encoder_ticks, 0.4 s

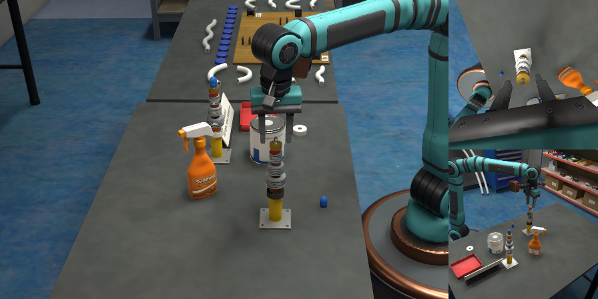R joints -22 3 87 0 90 123, 645 240 244, 0 0 -100, 98 -18 0, 48. Camera 939 1421 967, -12 -84 -53, -99 17 -4
1793,2087,3036,2046,3070,3445,48

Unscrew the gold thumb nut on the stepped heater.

1793,2086,3055,2047,3052,3445,48
